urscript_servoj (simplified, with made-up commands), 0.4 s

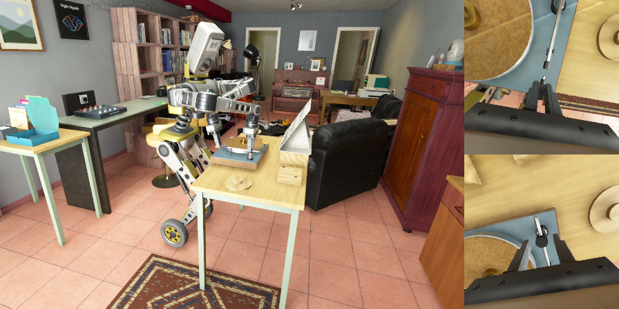R joints 95 33 -105 102 -88 77 63, 433 -116 115, 0 0 -100, 8 -100 -1, 46. L joints 99 -19 -105 104 -98 80 130, 249 -131 110, 26 2 -97, 8 -100 0, 13. Torso joints 292. Base. Camera 837 -1321 581, -36 85 -37, 92 40 2
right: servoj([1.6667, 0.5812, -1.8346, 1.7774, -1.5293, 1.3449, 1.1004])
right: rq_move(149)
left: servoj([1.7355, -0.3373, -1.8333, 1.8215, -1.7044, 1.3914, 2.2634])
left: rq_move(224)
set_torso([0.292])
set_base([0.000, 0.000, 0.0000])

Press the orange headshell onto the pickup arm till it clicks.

right: servoj([1.6494, 0.5784, -1.8430, 1.7697, -1.5466, 1.3300, 1.0992])
left: rq_move(255)
set_base([0.000, 0.000, 0.0001])
